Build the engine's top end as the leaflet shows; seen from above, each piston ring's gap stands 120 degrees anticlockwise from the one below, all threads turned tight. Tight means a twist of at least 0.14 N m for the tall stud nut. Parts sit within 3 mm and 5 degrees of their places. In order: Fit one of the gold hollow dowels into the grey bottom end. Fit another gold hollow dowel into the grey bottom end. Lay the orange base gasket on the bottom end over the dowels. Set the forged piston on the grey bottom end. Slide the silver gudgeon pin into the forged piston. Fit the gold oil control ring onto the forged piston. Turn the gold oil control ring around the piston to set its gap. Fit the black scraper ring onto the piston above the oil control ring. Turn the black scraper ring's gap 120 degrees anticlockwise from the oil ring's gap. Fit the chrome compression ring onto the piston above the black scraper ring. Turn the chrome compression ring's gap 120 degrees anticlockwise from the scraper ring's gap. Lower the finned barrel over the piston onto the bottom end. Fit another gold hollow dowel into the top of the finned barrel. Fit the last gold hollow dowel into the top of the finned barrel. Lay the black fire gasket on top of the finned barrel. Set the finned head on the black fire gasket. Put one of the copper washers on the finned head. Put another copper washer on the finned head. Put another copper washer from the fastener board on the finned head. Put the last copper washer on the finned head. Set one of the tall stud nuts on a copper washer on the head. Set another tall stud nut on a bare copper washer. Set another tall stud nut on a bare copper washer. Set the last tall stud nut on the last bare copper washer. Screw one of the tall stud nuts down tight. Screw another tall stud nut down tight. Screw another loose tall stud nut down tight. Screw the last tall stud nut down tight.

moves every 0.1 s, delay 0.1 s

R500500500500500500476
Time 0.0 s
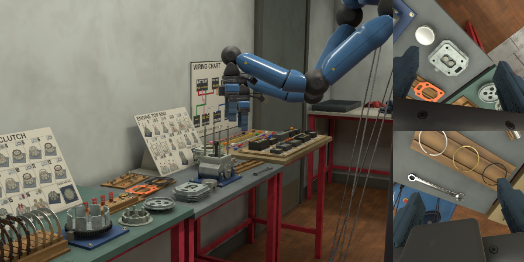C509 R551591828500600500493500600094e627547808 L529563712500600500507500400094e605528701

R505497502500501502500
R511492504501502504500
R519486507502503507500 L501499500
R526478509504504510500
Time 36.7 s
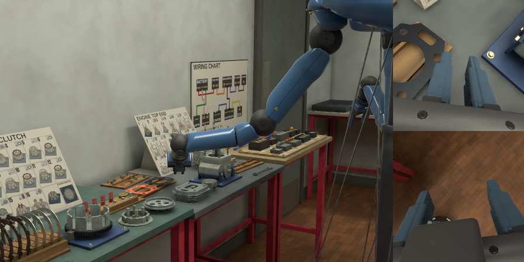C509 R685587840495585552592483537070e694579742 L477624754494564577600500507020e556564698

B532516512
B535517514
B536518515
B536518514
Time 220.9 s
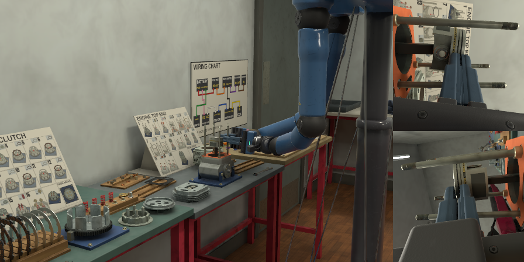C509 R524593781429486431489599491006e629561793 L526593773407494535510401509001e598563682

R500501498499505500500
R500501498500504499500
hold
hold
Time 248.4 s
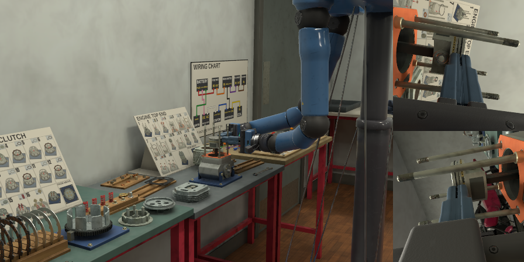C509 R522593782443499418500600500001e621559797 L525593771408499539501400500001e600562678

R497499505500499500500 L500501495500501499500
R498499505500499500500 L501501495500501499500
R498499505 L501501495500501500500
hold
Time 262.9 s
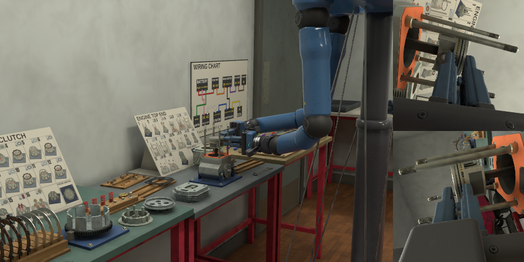C509 R525592783434508425505600506012e631562792 L527594769410499543497400493012e601562674

hold
hold
L501499499
hold
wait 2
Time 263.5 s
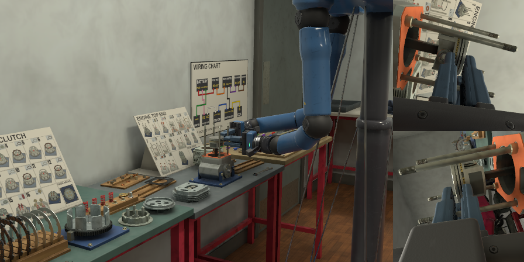C509 R525592783434508425505600506012e631562792 L527594769410499543497400493012e601562673

R505499506 L508499495500499500500
R509499511500500500540 L514499488501498499500
R508499509500500500540 L508499478504493497500
R505499504500500500540 L497499468508487494500
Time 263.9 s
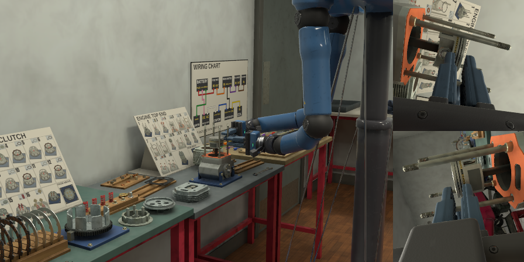C509 R526592785434508425505600506012e631562792 L530594766409500542497400492012e601561671

R502499502500500500540 L489498456511481492500
R500500501500500500540 L485497448514477490500
R500500500500500500538 L484496444516474489500
L483495444517472488500
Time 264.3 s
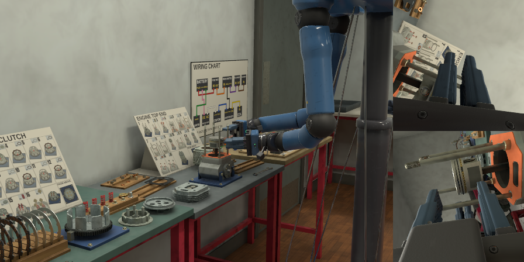C509 R528592786434508425505600506047e632562792 L527593748402506517489404474012e602560666

L484494446518472488500
L485493449519473488500
L485492452520473489500
L486492455521473489500
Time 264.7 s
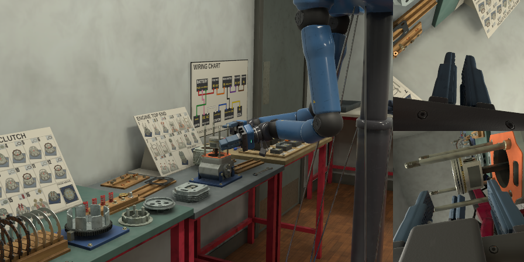C509 R528592786434508425505600506071e632562792 L519590721407528477491420441012e608559664

L487492458523474489500
L487491461524475490500
L488489464524476491500
L489487466525478491500
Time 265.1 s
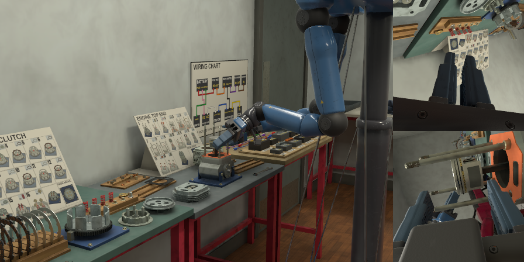C509 R528592786434508425505600506071e632562792 L513586703427554459508446416012e614559670

L490486468527479492500
L491485470528480494500
L494482471529482496500
L497480474529484498500
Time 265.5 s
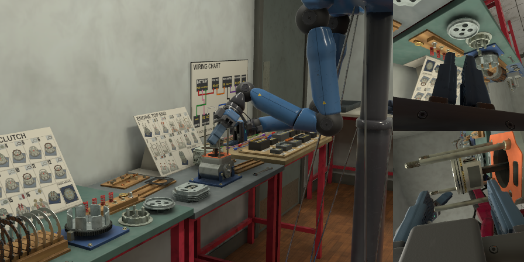C509 R528592786434508425505600506071e632562792 L510581691444575465529478407012e613561682

L502480479526488500500
L507481484522491501500
L510485490516494502500
L509489495511497502500
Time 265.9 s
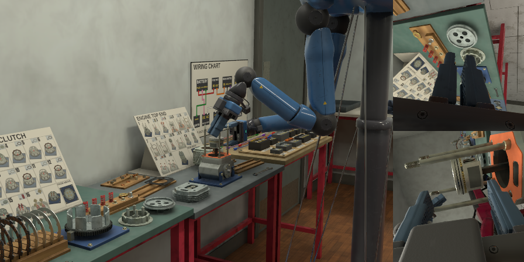C509 R528592786434508425505600506071e632562792 L511571680449586489548518414012e610562689

L506495499
hold
hold
hold
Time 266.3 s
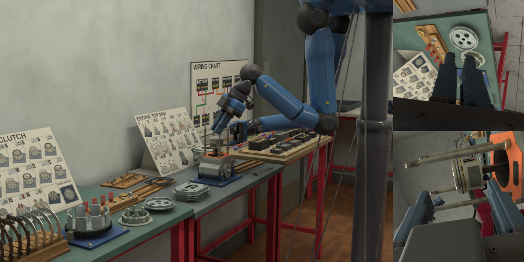C509 R528592786434508425505600506071e632562792 L513570680448585494549524416012e611562690

hold
hold
R500497500 L500497500
R500491500e500491500 L500491500e500491500
R500483500e500482500 L500483500e501482500
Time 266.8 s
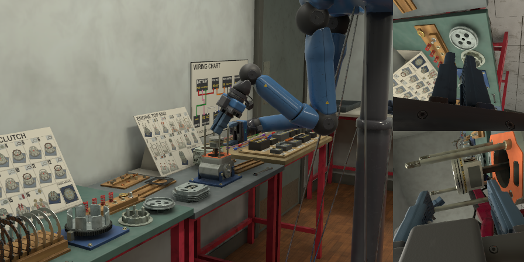C509 R528592786434508425505600506071e632562792 L513569680448585494549524416012e611562690

R500478500e500478500 L501478499e500478500
R500478500e500479500 L501478499e499479500
R501481500e499480500 L500481500e501479500
R500488500e499485500 L500488500e502485500
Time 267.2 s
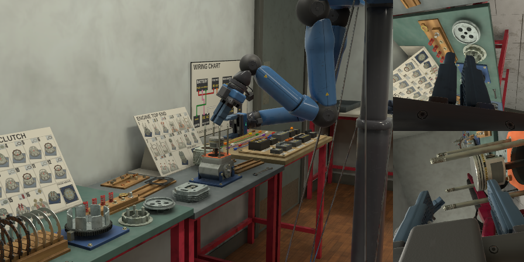C509 R528583786434508425505600506071e632553792 L513560680448585494549524416012e610553690

hold
R500500500
hold
hold
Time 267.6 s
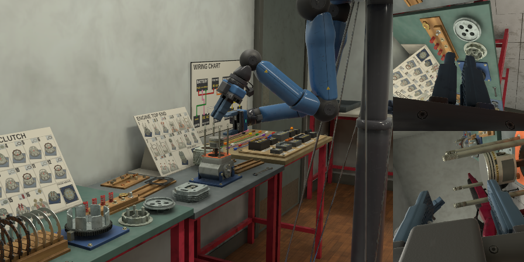C509 R528580786434508425505600506071e632550792 L513557680449586494549524416012e611549690

hold
R501494499500497495500
R501488498500494489500
R500483497501491482500
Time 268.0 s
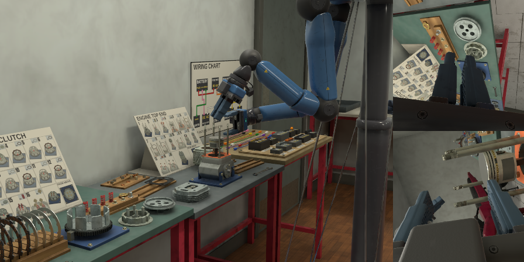C509 R528579786436510424508600506071e632550792 L513557680448585494549524416012e611550690

R500479495501490476500
R499479493503491472500
R498481492505492469500
R496483491508496468500 L500500500
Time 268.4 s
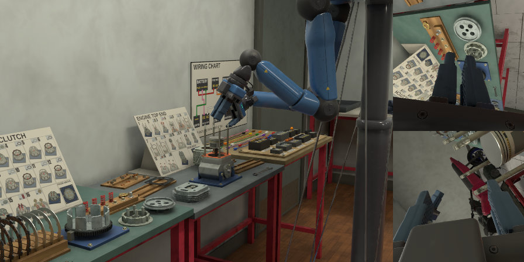C509 R528571784454531417540591512071e626548795 L513557680448585494549524416012e611550690

R495486491510499468500
R494490491512503469500
R494493491514507470500
R493497492516510473500
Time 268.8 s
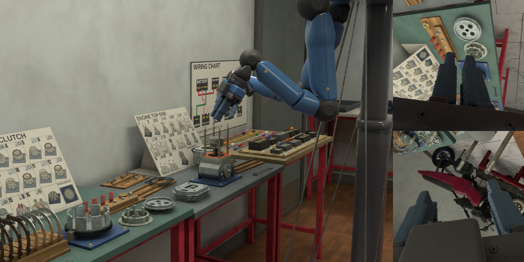C509 R526565780478561424577559525071e612544797 L513557680448585494549524416012e611550690

R492500492517513475500
R492503493518518479500
R492506494519522484500
R492508495519524487500
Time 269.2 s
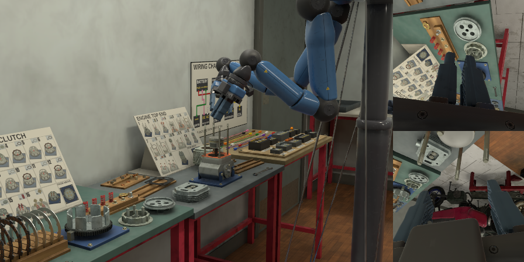C509 R522565777492584446597519516071e602540794 L513557680448585494549524416012e611550690

R493510496519525488500
R494513497518525489500
R496514499517524490500
R497512500515521492500
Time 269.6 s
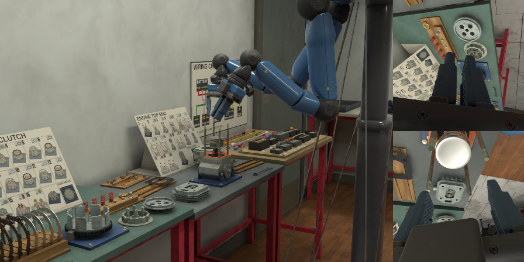C509 R520568775494596472599502486071e598539787 L513557680448585494549524416012e611550690

R498511501512517494500
R500509501510514497500
R500508501507511499500
R500513501504507500500
